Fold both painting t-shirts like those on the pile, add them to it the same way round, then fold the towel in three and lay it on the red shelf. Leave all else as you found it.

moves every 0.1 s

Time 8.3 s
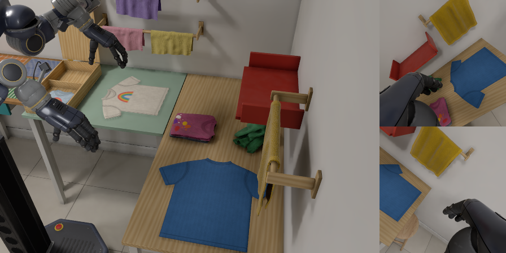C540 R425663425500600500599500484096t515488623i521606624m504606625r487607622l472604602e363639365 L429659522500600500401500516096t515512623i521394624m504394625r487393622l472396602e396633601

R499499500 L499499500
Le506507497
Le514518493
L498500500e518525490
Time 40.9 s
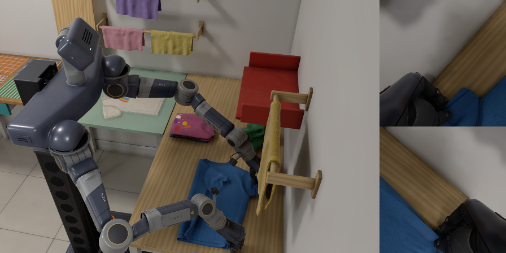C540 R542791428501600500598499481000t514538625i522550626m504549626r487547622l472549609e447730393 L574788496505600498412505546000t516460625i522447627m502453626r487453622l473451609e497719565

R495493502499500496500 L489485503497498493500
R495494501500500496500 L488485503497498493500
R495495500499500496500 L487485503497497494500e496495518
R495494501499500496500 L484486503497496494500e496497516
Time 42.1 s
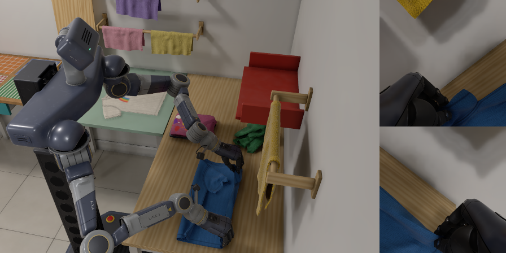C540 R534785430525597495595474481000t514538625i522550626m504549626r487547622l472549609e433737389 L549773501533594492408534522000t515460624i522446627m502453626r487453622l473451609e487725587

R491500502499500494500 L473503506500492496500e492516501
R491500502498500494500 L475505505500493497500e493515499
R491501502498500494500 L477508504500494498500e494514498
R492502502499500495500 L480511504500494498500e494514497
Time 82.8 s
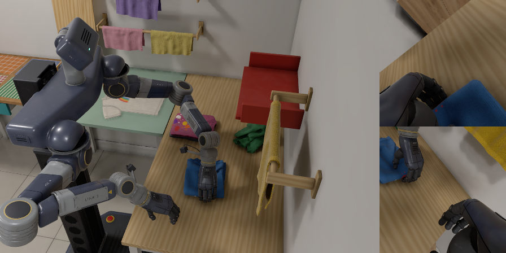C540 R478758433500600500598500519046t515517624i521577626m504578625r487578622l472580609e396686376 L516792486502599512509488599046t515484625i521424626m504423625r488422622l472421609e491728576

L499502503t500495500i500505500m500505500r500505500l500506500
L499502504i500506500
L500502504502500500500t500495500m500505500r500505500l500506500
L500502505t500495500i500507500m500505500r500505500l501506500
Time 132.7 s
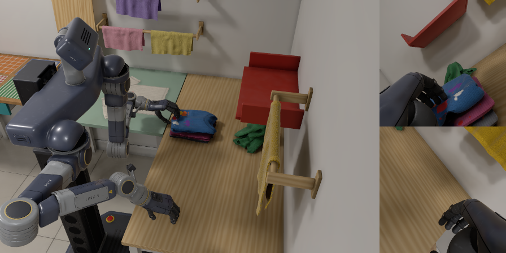C540 R478758433500600500598500519046t515517624i521577626m504578625r487578622l472580609e397687376 L480779594565575489426566512046t515486625i521426626m504425625r487425621l472423609e422772532

L488498502500500504500e498501504
L488497502500501504500t500497500
L489497502501500504500
L491497502501500504500
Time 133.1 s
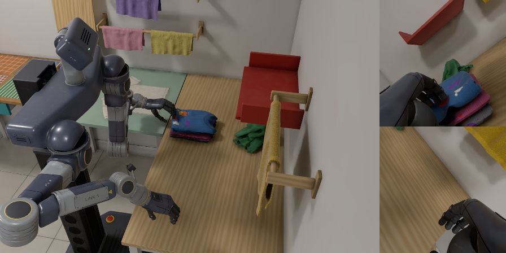C540 R478758433500600500598500519046t515517624i521577626m504578625r487578622l472580609e397687376 L474778594561579490422561512041t515481624i521426626m504425625r487425621l472423609e422772534

L493496501500500504500
L496495501500500505500
L497493500501500506500
L498491499501500507500
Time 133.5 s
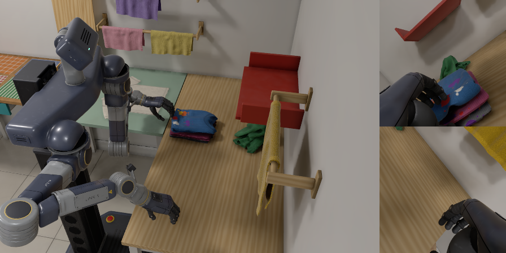C540 R478758433500600500598500519046t515517624i521577626m504578625r487578622l472580609e397687376 L472776594554583491418555513041t515481625i521426626m504425625r487425621l472423609e422772535

L498489499501500507500
L499487498501501507500
L499486498501500507500
L499485498501500506500
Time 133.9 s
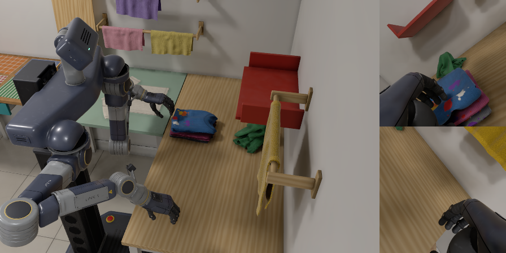C540 R478758433500600500598500519046t515517624i521577626m504578625r487578622l472580609e397687376 L472771593545589492412545514041t515481625i521426626m504425625r487425621l472423609e423773539

L499483497501500506500
L499483497501500506500
L499490498500500504500
hold
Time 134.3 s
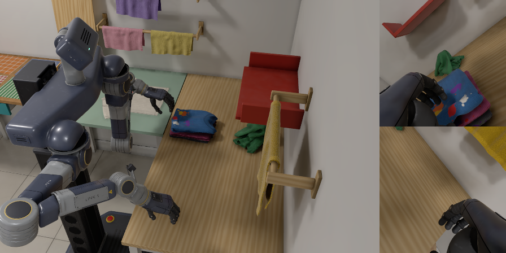C540 R478758433500600500598500519046t515517624i521577626m504578625r487578622l472580609e397687376 L471765592537593494408538514041t515481625i521426626m504425625r487425621l472423609e424774544

hold
hold
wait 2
L500500502
hold
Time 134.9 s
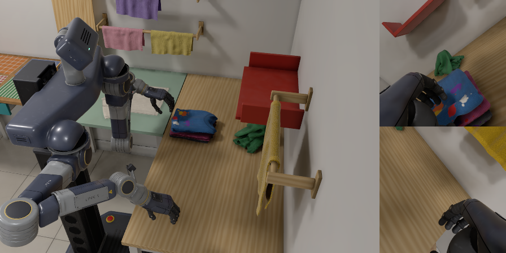C540 R478758433500600500598500519046t515517624i521577626m504578625r487578622l472580609e397687376 L471765592537593493408538514041t515481625i521426626m504425625r487425621l472423609e424774545

hold
hold
L503493498t500505500i500495500m500495500r500495500l500495500
L507487496501500499500
L510484495t500504500
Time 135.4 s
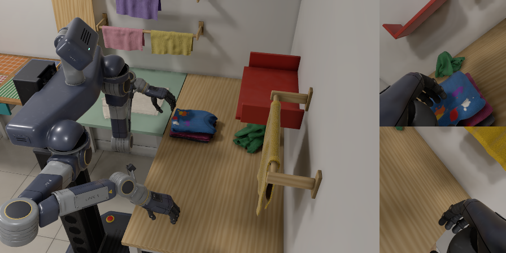C540 R478758433500600500598500519046t515517624i521577626m504578625r487578622l472580609e397687376 L473762591537593494409538515048t515484625i521422626m504422625r487421621l472419609e424774546

L511483494500501499500
L513483493500501498500
L516483492
L519484490
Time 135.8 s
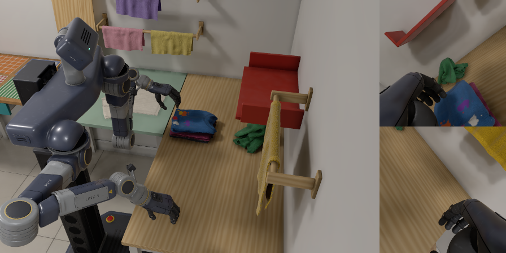C540 R478758433500600500598500519046t515517624i521577626m504578625r487578622l472580609e397687376 L480755588539592494409539515050t515486625i521421625m504420625r487420621l472418609e425775550

L521486489500500499500
L523488488
L525490487500500500500
L526491487
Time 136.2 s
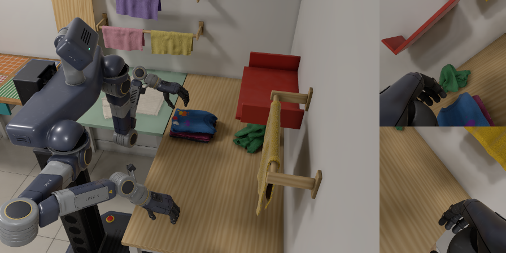C540 R478758433500600500598500519046t515517624i521577626m504578625r487578622l472580609e397687376 L490749582539592494409539516050t515486625i521421625m504420625r487420621l472418609e426775555

L526492487500500500500
L525493487
L524495488500500501500
L521497489
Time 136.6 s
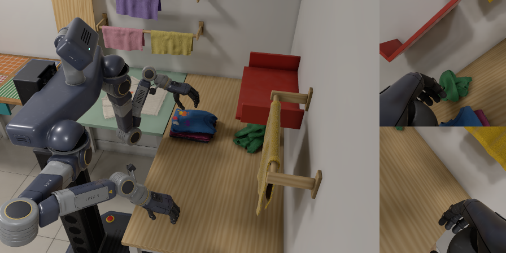C540 R478758433500600500598500519046t515517624i521577626m504578625r487578622l472580609e396687376 L502746576537593494409538516050t515486625i521421625m504420625r487420621l472418609e430774560

L519498490
L518498490
L515498492500500500500
L508499496
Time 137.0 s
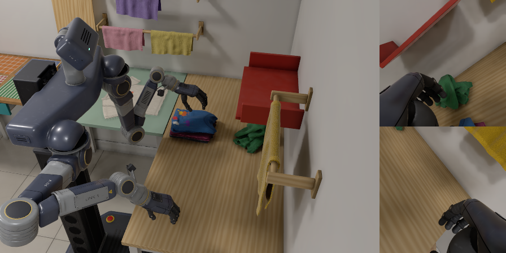C540 R478758433500600500598500519046t515517624i521577626m504578625r487578622l472580609e396687376 L510746572537593494409537516050t515486625i521421625m504420625r487420621l472418609e434773563

L502500499
hold
hold
hold
hold
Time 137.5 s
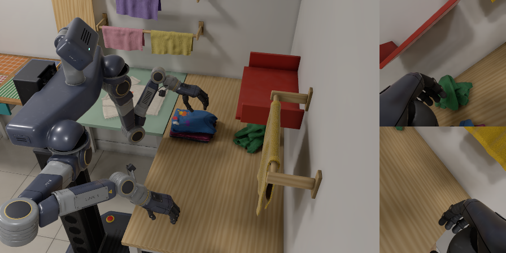C540 R478758433500600500598500519046t515517624i521577626m504578625r487578622l472580609e396687376 L511746571537593494409537516050t515486625i521421625m504420625r487420621l472418609e434773563

Le505500493
Le509500488
Le509500488
Le508499489
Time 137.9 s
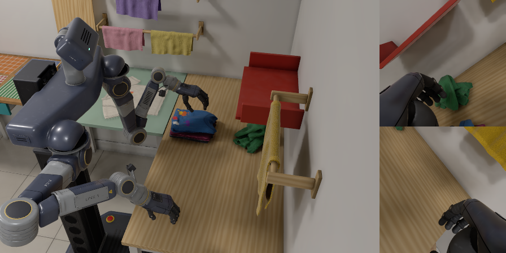C540 R478758433500600500598500519046t515517624i521577626m504578625r487578622l472580609e396687376 L511746571537593494409538516050t515486625i521421625m504420625r487420621l472418609e437774559

Le508499489
Le509499489
Le510499489
Le510498488
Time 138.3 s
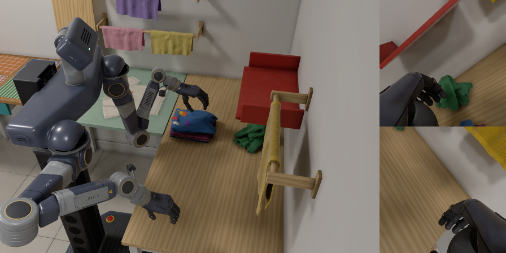C540 R478758433500600500598500519046t515517624i521577626m504578625r487578622l472580609e396687376 L511746571537593494409538516050t515486625i521421625m504420625r487420621l472418609e440773554

Le511497487
Le512496485
Le513495484
Le514494483
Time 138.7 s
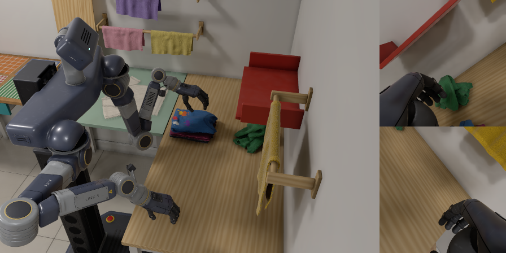C540 R478758433500600500598500519046t515517624i521577626m504578625r487578622l472580609e396687376 L511746571537593494409538516050t515486625i521421625m504420625r487420621l472418609e445772547

Le516493481
L499499501e519491479
L499499501501500500500e521488477
Le522485475
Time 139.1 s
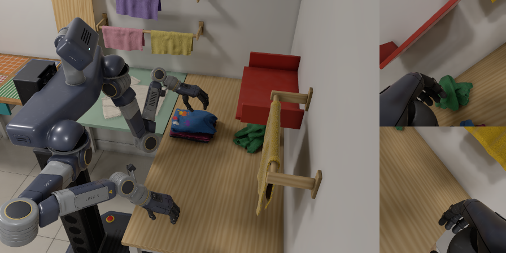C540 R478758433500600500598500519046t515517624i521577626m504578625r487578622l472580609e396687376 L511746572537593494409538516050t515486625i521421625m504420625r487420621l472418609e453768538

Le523482474
Le524479474
Le525475474
Le524472475
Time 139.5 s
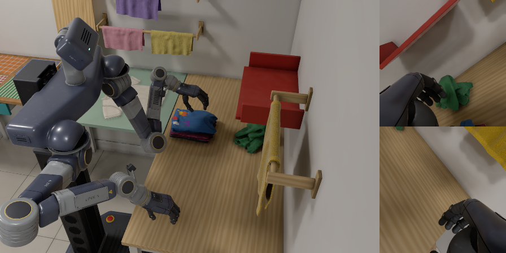C540 R478758433500600500598500519046t515517624i521577626m504578625r487578622l472580609e396687376 L511746572537593494409538516050t515486625i521421625m504420625r487420621l472418609e464758526

Le523470477
Le523468479
Le522465481
Le521463483
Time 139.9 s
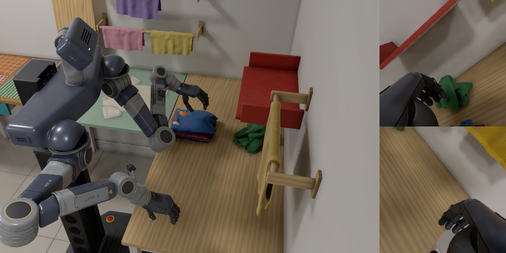C540 R478758433500600500598500519046t515517624i521577626m504578625r487578622l472580609e396687376 L511746571537593494409538516050t515486625i521421625m504420625r487420621l472418609e474744517

Le518465486
hold
Le502493497
hold
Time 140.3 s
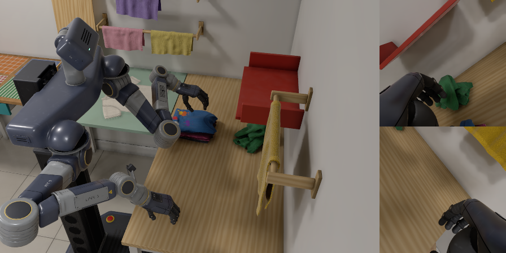C540 R478758433500600500598500519046t515517624i521577626m504578625r487578622l472580609e396686376 L511746571537593495409537516050t515486625i521421625m504420625r487420621l472418609e478734513

hold
hold
Le497507502
Le490523507
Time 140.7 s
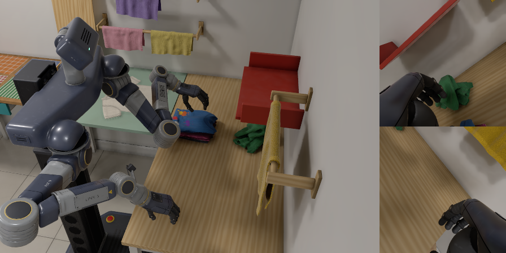C540 R478759433500600500598500519046t515517624i521577626m504578625r487578622l472580609e396687376 L511746571537593495409537516050t515486625i521421625m504420625r487420621l472418609e478735514

Le483535513
Le479537516
Le478535519
Le477533521
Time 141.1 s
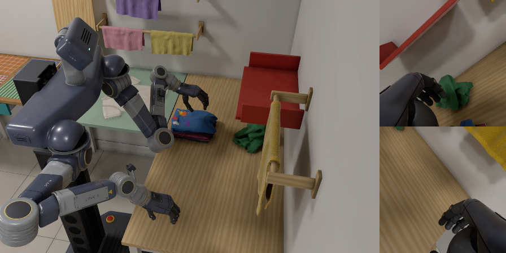C540 R478758433500600500598500519046t515517624i521577626m504578625r487578622l472580609e396687376 L511746572537593495409537516050t515486625i521421625m504420625r487420621l472418609e470751521

Le476530523
Le475527524
Le475525525
Le476522526
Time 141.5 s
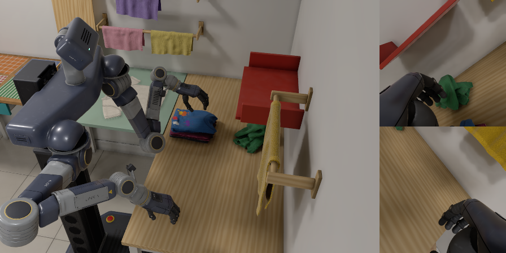C540 R478758433500600500598500519046t515517624i521577626m504578625r487578622l472580609e396687376 L511746572537593495409537516050t515486625i521421625m504420625r487420621l472418609e459763532

Le477518525
Le478515524
Le480512523
Le482510521
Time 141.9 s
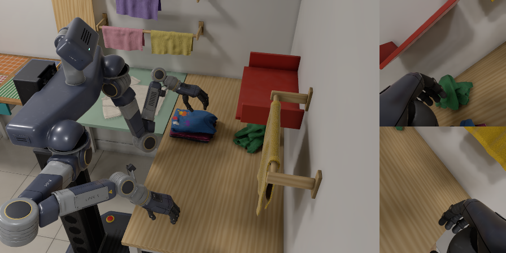C540 R478758433500600500598500519046t515517624i521577626m504578625r487578622l472580609e396687376 L511746572537593495409537516050t515486625i521421625m504420625r487420621l472418609e450770543

Le483507519
Le485506517
Le487505516
Le488504515
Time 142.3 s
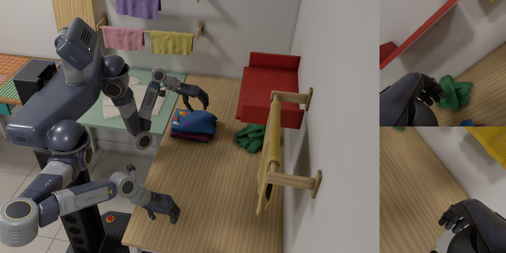C540 R478758433500600500598500519046t515517624i521577626m504578625r487578622l472580609e396687376 L511746572537593495409537516050t515486625i521421625m504420625r487420621l472418609e443772551

hold
L499500500
hold
hold
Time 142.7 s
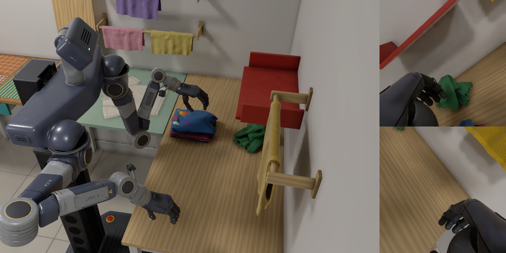C540 R478758433500600500598500519046t515517624i521577626m504578625r487578622l472580609e396687376 L511746571537593495409537516050t515486625i521421625m504420625r487420621l472418609e441773553

hold
hold
L500499501
L502497500499500499500e501500504
L504494498e501500506
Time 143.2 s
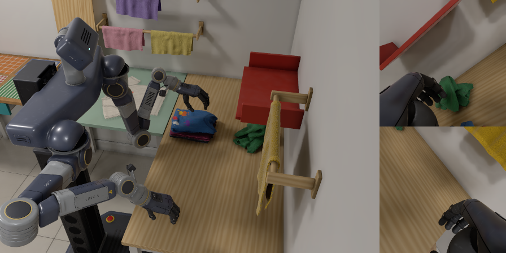C540 R478758433500600500598500519046t515517624i521577626m504578625r487578622l472580609e396687376 L512745571538592494409538516050t515486625i521421625m504420625r487420621l472418609e442773553

L505492498499500498500e503499505
L506490497499500497500e504499506
L507489496499500497500e504499508
L509487496500500496500e505499510
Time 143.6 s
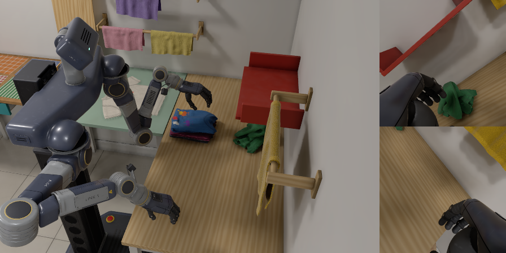C540 R478758433500600500598500519046t515517624i521577626m504578625r487578622l472580609e396687376 L515740569541591493411542515050t515486625i521421625m504420625r487420621l472418609e443772556

L510486495500500496500e505498511
L510486494499500496500e505498513
L510485494499501496500e505497516
L509486493500501496500e504496518
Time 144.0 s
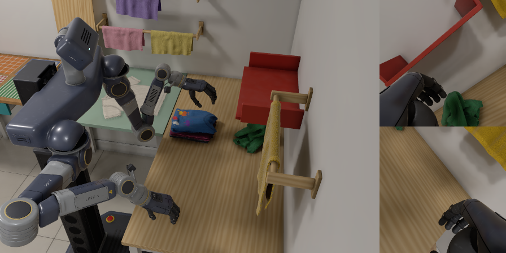C540 R478758433500600500598500519046t515517624i521577626m504578625r487578622l472580609e396687376 L520734566547588492413547516050t515486625i521421625m504420625r487420621l472418609e446771562

L509487492e503496519
L508489491501501498500e503496520
L507492492501501498500e500495522
L506495492e497495523
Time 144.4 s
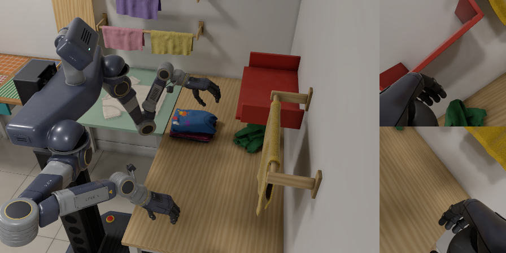C540 R479758433500600500598500519046t515517624i521577626m504578625r487578622l472580609e396687376 L524730562549587493415549517050t515486625i521421625m504420625r487420621l472418609e447769572

L505498492501501500500e496494524
L504502492501501501500e494493524
L502507493501501502500e492493524
L501511494501500503500e491492524
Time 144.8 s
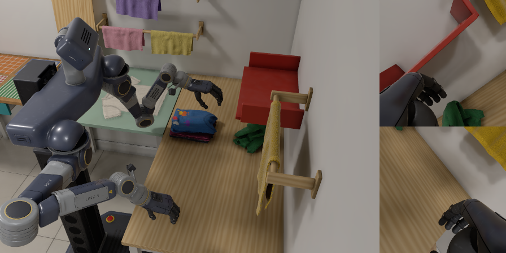C540 R478758433500600500598500519046t515517624i521577626m504578625r487578622l472580609e396687376 L526732559547588494414547519050t515486625i521421625m504420625r487420621l472418609e445766582

L500514494501500504500e490492523
L498516496501500505500e489491521
L496518497500500506500e487491519
L495520498500499506500e486491518
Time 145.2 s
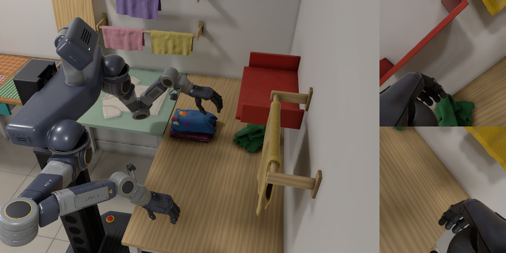C540 R478758433500600500598500519046t515517624i521577626m504578625r487578622l472580609e396686376 L525740557539592495410539519050t515486625i521421625m504420625r487420621l472418609e440762592

L494521499500499506500e487492516
L494521500500499506500e488493514
L493519501500499506500e489493513
L493517501499499505500e489494510
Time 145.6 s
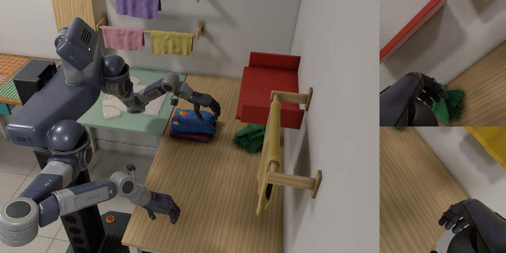C540 R478758433500600500598500519046t515517624i521577626m504578625r487578622l472580609e396687376 L522749557531595496406531517050t515486625i521421625m504420625r487420621l472418609e434759598

L493515501499499504500e490495507
L494512501500499504500e493495507
L496508501500499503500e496496505
L497505501e497498503
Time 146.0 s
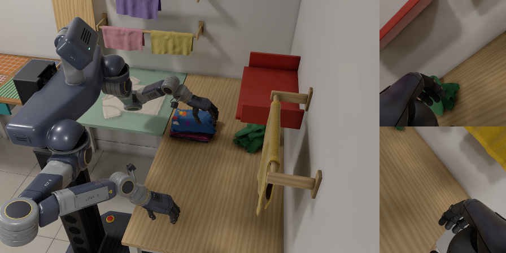C540 R478758433500600500598500519046t515517624i521577626m504578625r487578622l472580609e396687376 L520754557526596496405526516050t515486625i521421625m504420625r487420621l472418609e430757601

hold
hold
hold
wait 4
L505501501500501501500
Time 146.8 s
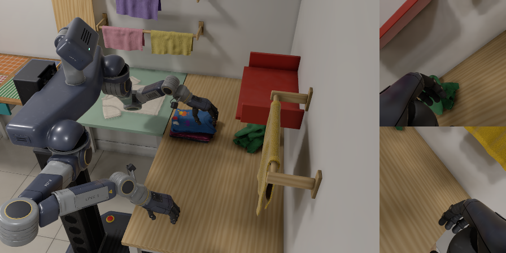C540 R478758433500600500598500519046t515517624i521577626m504578625r487578622l472580609e396687376 L520754557526597496405526516050t515486625i521421625m504420625r487420621l472418609e430757601

L512503502
L515505502499502500500
L517505503499502500500
L519506504500502500500
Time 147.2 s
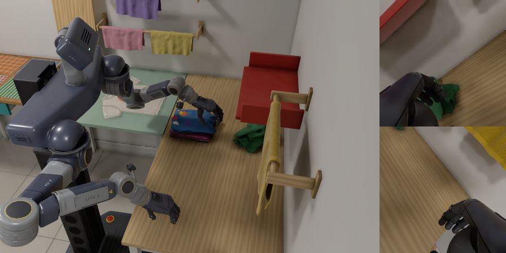C540 R479758433500600500598500519046t515517624i521577626m504578625r487578622l472580609e396687376 L527757558524597495405525518050t515486625i521421625m504420625r487420621l472418609e434755603

L521507504500503500500
L524508505500503500500
L525509506500503501500
L526509507500503501500e517489506
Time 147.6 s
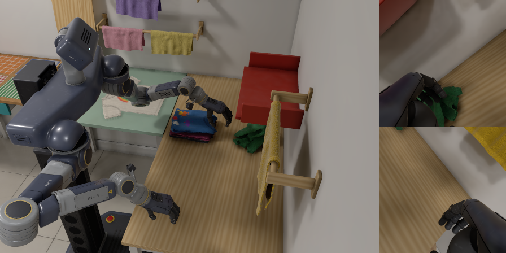C540 R478758433500600500598500519046t515517624i521577626m504578625r487578622l472580609e396687376 L538760560523597494405524522050t515486625i521421625m504420625r487420621l472418609e441752604

L527510507501504501500
L527510507501504501500
L525510507501504501500
L523509507501504501500
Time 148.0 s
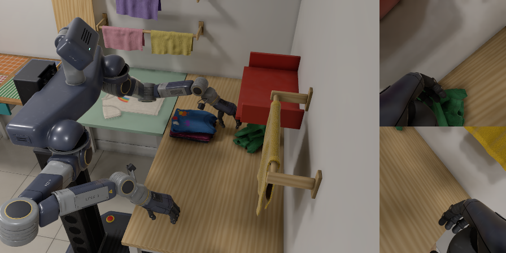C540 R479758433500600500598500519046t515517624i521577626m504578625r487578622l472580609e396687376 L550765563520598494406521529050t515486625i521421625m504420625r487420621l472418609e449747606

L521508507500504502500
L518508506500503502500
L516507505501503501500
L514507505501503501500
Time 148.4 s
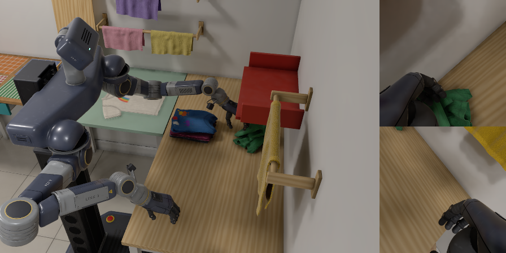C540 R479758433500600500598500519046t515517624i521577626m504578625r487578622l472580609e396687376 L559769566516598493408518534050t515486625i521421625m504420625r487420621l472418609e456744605

L512505505
L507503503500501500500
hold
hold
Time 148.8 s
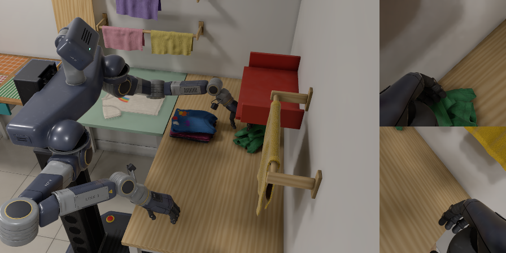C540 R479758433500600500598500519046t515517624i521577626m504578625r487578622l472580609e396687376 L562771567515599493408517536050t515486625i521421625m504420625r487420621l472418609e459742605

hold
L501500494500499500500t501496500i500501500m500501500r500503500l500503500e505496500
L505501488500498501500t501490499i500505500m500503500
L507502486501497501500t500496500i500502500m500501500
